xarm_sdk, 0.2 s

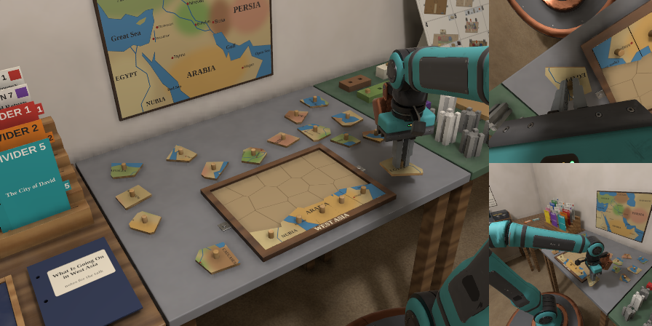R 377 -3 60, 0 -1 -100, -10 99 -1, 10. Camera -534 419 702, 83 -6 -55, -11 -99 -6
arm.set_servo_cartesian([376.6, -3.2, 60.3, -179.6, -0.1, -174.1])
arm.set_gripper_position(81)

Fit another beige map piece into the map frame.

arm.set_servo_cartesian([359.3, 62.8, 62.7, -180.1, -0.1, -171.6])
arm.set_gripper_position(2)
